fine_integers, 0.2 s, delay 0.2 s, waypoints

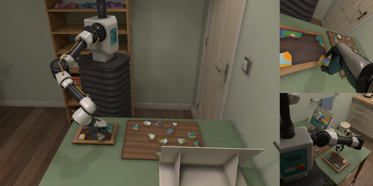R 248 -535 75, 1 1 -100, 30 95 1, 21, tips 15 21 124, 15 70 125, 6 44 67, -10 41 59, -21 40 54. Base. Camera 874 -1346 898, -36 80 -48, 91 41 -1
24768,-53466,7492,4750,30979,198,2089,1483,2086,12426,1475,6983,12509,628,4366,6694,-1030,4135,5876,-2139,4039,5352,0,0,0

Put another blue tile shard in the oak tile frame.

20961,-53515,6992,-247,31404,277,588,1502,2681,12343,1524,6397,12414,624,4368,6686,-1056,4165,5840,-2089,4030,5351,-17,63,2
